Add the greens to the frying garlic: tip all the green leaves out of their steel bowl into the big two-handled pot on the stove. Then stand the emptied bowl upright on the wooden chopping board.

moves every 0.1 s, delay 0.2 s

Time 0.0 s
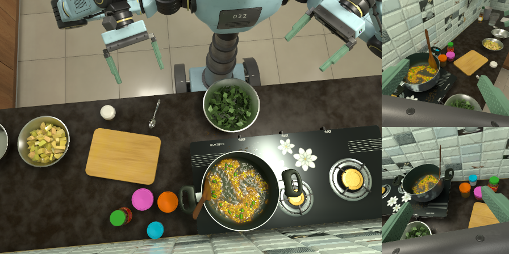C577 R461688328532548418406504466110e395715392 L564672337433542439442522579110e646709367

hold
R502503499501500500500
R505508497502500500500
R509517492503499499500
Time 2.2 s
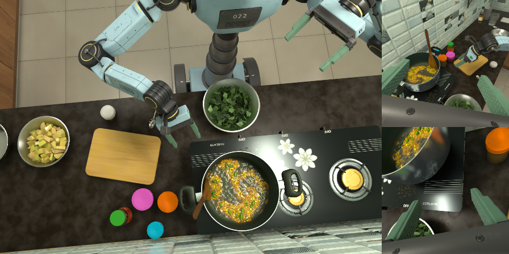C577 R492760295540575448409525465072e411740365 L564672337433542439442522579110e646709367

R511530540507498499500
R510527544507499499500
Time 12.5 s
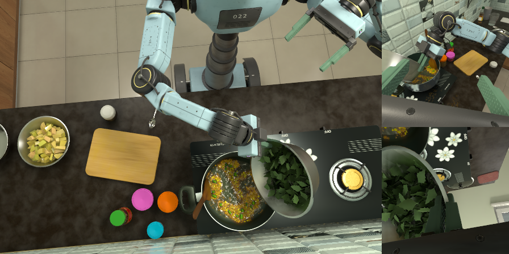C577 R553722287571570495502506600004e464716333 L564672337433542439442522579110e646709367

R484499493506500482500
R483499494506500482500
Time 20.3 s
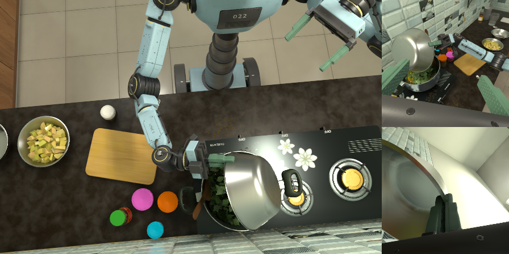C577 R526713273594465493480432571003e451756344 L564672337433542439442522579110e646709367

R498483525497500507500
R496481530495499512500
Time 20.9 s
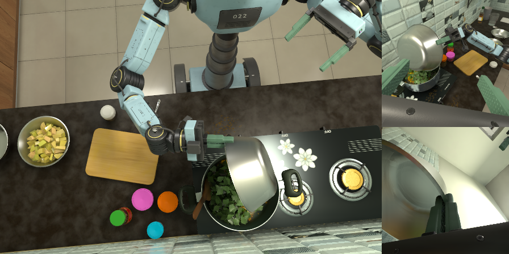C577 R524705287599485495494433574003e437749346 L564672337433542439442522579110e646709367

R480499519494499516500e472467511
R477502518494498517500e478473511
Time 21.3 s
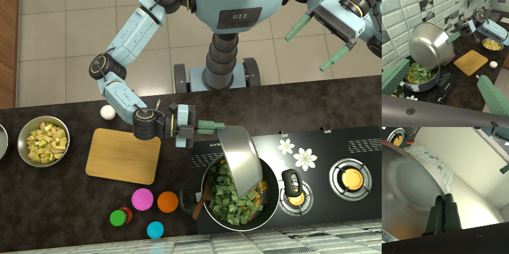C577 R517703296599511497509440580003e424734350 L564672337433542439442522579110e646709367

R470511513493498515500
R468513513493498516500
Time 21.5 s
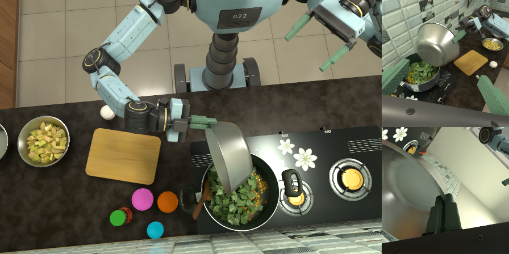C577 R511704299597524498516445582003e420729352 L564672337433542439442522579110e646709367

R466516511494498517500
R465518510493498516500
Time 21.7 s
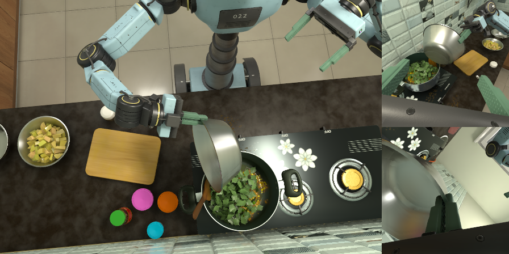C577 R504707302593536497521451585003e417726355 L564672337433542439442522579110e646709367

R464521509493498516500
R463522509493498516500
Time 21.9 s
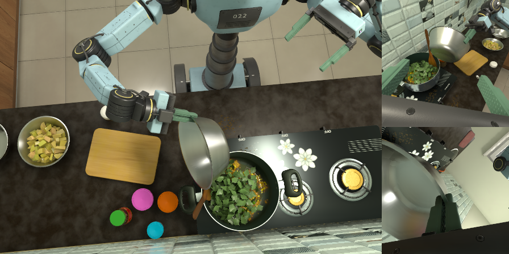C577 R496711305587548497526458587003e413724358 L564672337433542439442522579110e646709367

R462525508493497516500
R462527507493497516500
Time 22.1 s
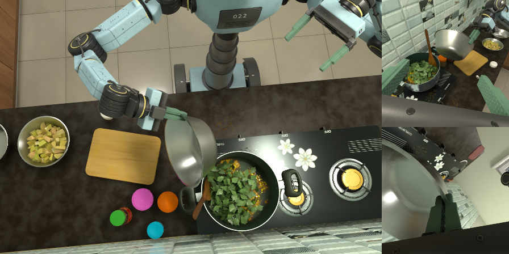C577 R488716307581559495530466589003e410723362 L564672337433542439442522579110e646709367

R462528506493498516500
R462529505493498516500
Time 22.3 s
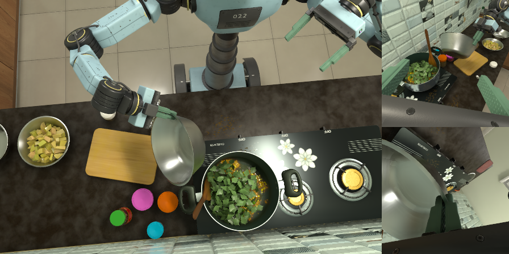C577 R479722308573568494531475591003e407722366 L564672337433542439442522579110e646709367

R461531505493498516500
R462532505492498516500
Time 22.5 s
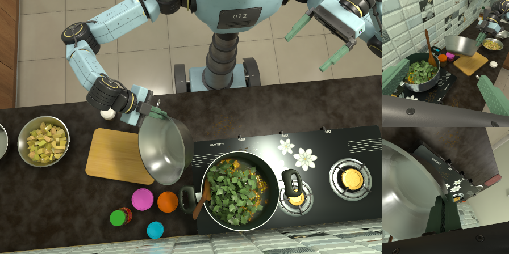C577 R471728310564576491533483593003e404722371 L564672337433542439442522579110e646709367

R463533504492498516500
R464533503492498516500
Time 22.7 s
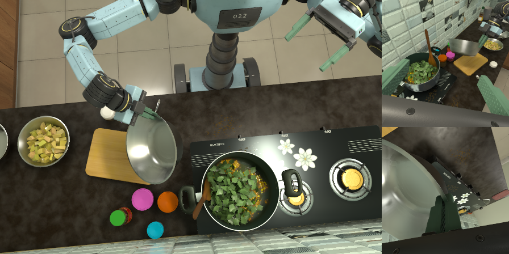C577 R462736311554583488533492594003e401722376 L564672337433542439442522579110e646709367

R465534503492498517500
R467535503492498517500
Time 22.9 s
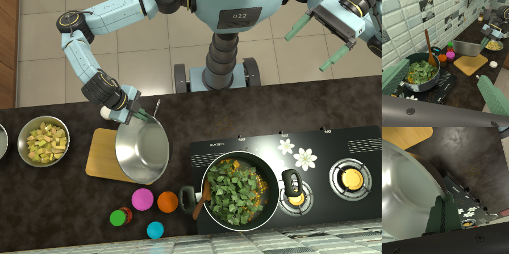C577 R454743312544588484532502595003e399722381 L564672337433542439442522579110e646709367

R469535502492498516500
R470535502492498515500
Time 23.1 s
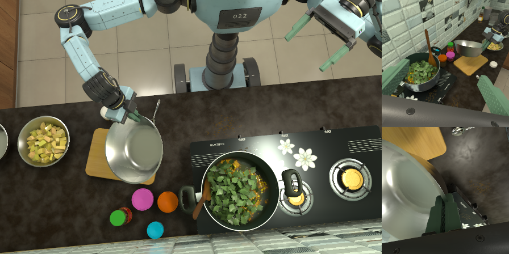C577 R446751312532592479530512595003e396721386 L564672337433542439442522579110e646709367

R471536502492499515500
R473537501492499515500
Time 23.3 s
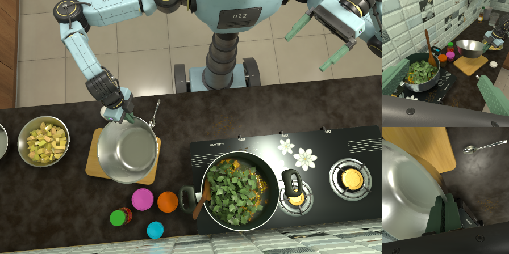C577 R440759313521594474526521594003e395721391 L564672337433542439442522579110e646709367

R475540501493499513500
R477542502495499509500
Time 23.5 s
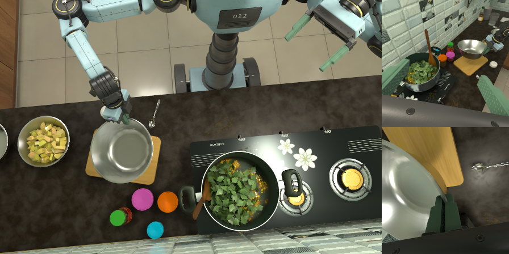C577 R433767313510594468523529593003e394720396 L564672337433542439442522579110e646709367

R481540502497499504500
R487537501
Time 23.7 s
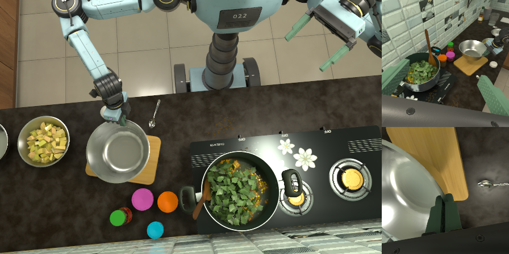C577 R428777313501593464519535592003e393719399 L564672337433542439442522579110e646709367

R492531501
R497525501
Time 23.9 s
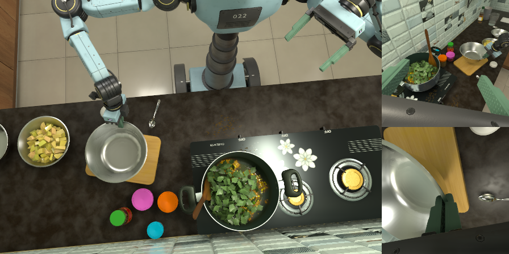C577 R424786314500593463517537591003e393719400 L564672337433542439442522579110e646709367

R499517501
R500510500
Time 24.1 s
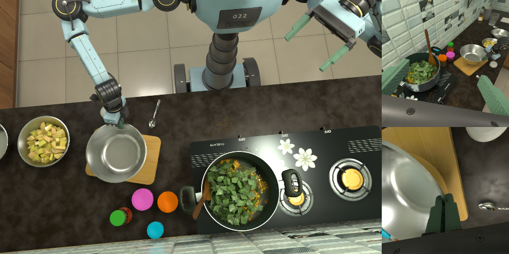C577 R422792314500593463517537591003e393720400 L564672337433542439442522579110e646709367

R500504499
hold
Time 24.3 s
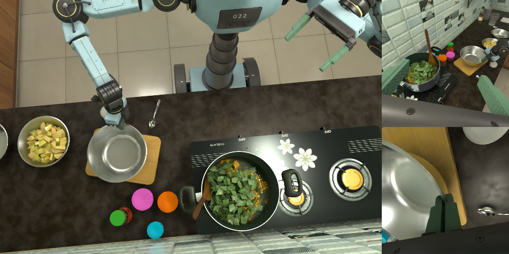C577 R422796314499593463517537592003e393721399 L564672337433542439442522579110e646709367

R500499501499501501500
hold
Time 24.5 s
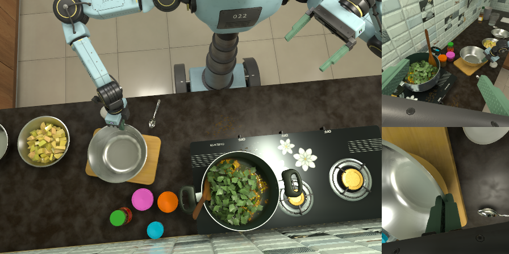C577 R422797314500593463517537592003e393722399 L564672337433542439442522579110e646709367

R500499500
hold
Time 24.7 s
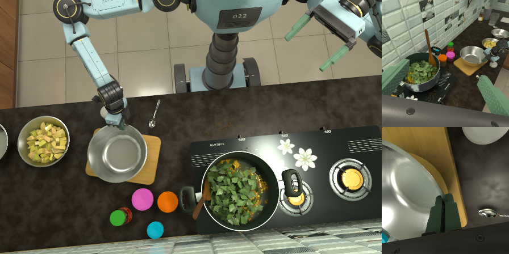C577 R422796314498593463518537591003e393722399 L564672337433542439442522579110e646709367

hold
hold
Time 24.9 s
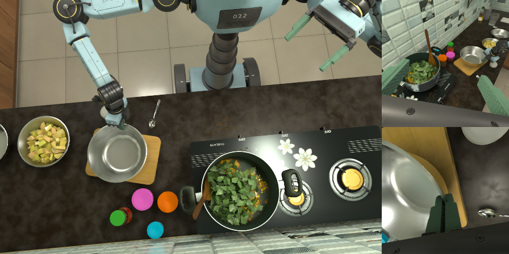C577 R422796314498593463518537591003e393722399 L564672337433542439442522579110e646709367

R500498499
hold
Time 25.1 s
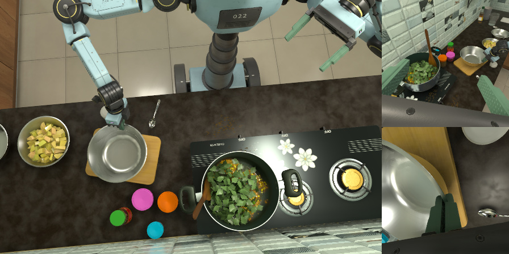C577 R422796314498593463518537591003e393722399 L564672337433542439442522579110e646709367

hold
hold
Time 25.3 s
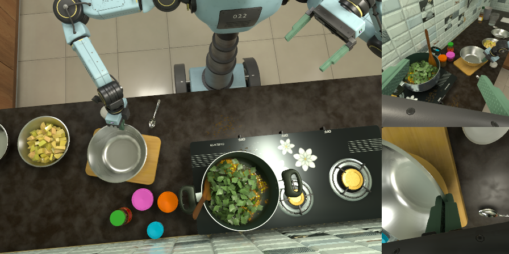C577 R422796314498593463518537591003e393722398 L564672337433542439442522579110e646709367

hold
hold
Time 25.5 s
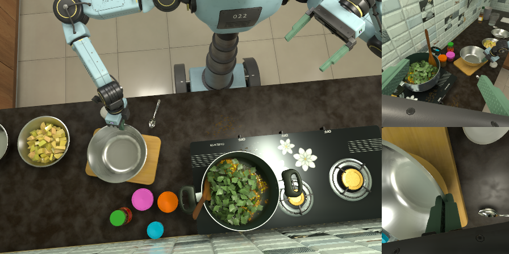C577 R422796314498593463518537591003e393722398 L564672337433542439442522579110e646709367

hold
hold
